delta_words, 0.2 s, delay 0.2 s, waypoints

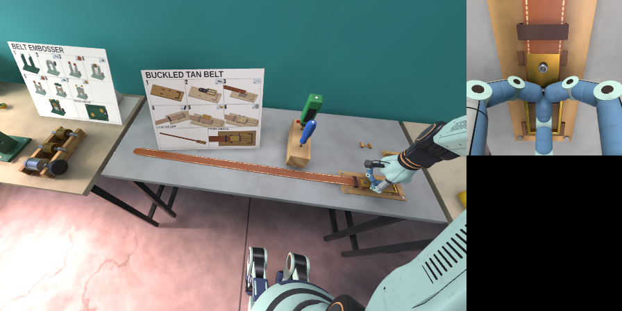R 511 590 259, 0 100 -1, 62 1 78, 3, tips 0 -11 132, 8 5 132, -7 4 132. Base. Head 9 57. Camera 607, 0 84 54, 100 0 0

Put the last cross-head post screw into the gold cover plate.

R up 1 tipaway 1 tipright 1 close 2t500500500i500501500m500501500 B500500500
